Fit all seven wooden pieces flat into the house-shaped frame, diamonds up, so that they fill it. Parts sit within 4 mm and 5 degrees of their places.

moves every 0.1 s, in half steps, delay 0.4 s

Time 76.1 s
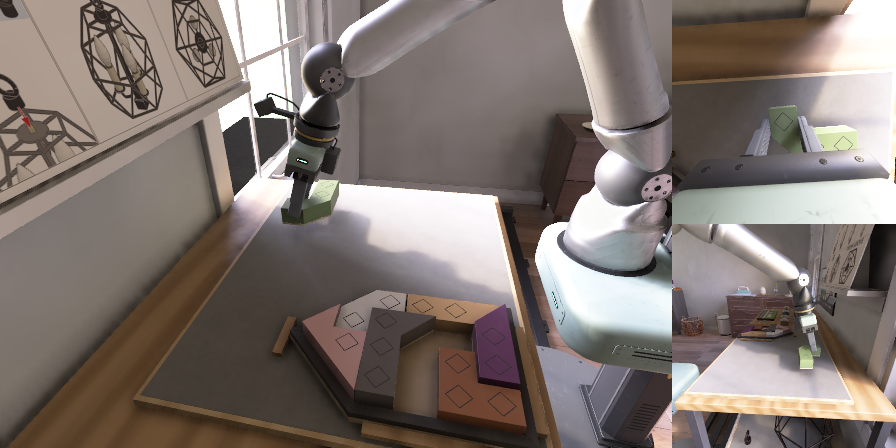C532 R486584399473596505515499599038e585492405

R541490446513432508500
R541490444515432508500
R541490444517430506500
R541492444519430506500
R541494444519432506500
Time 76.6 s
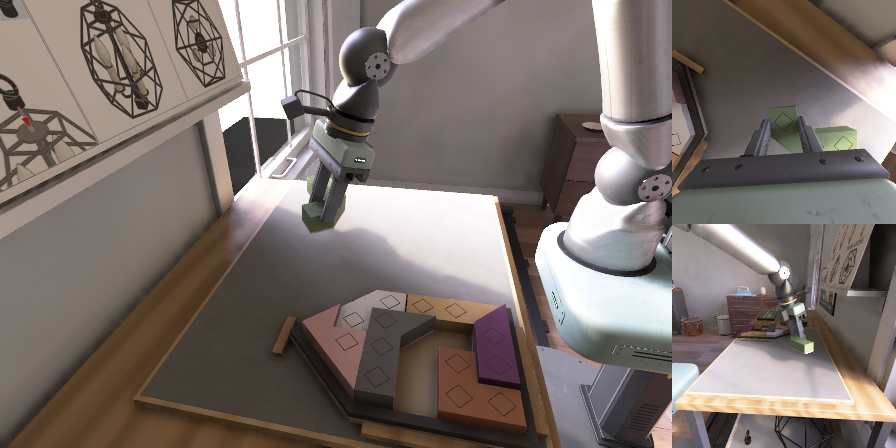C532 R497579384469595495453489587038e596487406

R541494444519432506500
R541496444518430504500
R541494444518430504500
R541496444517432506500
R541498444518432504500
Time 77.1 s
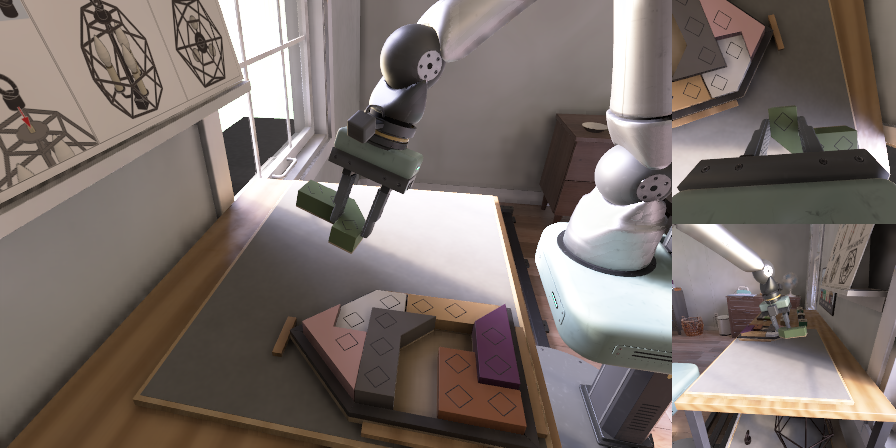C532 R509577367467594489409472531038e605484404

R539498446518432498500
R539500446517432492500
R538502448514432484500
R536502450513434479500
R534504452511436475500
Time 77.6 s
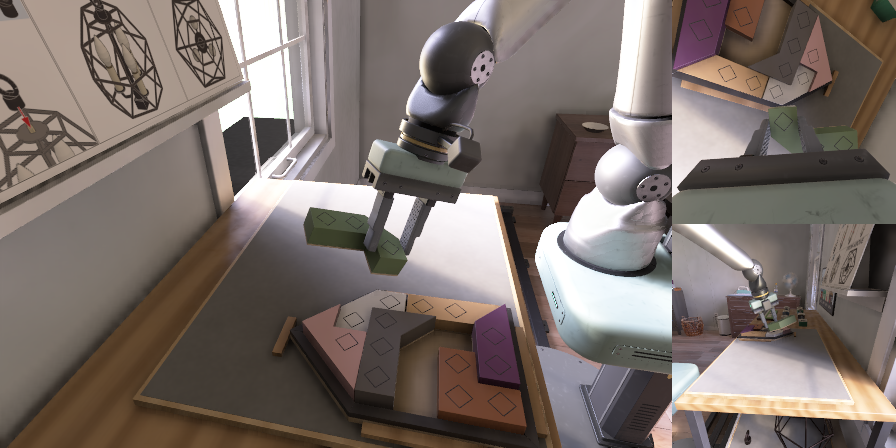C532 R521576352473595486412469463038e607483403

R532504453507440471500
R527506461504448468500
R522508468502458468500
R517512476499468474500
R512514485498478482500
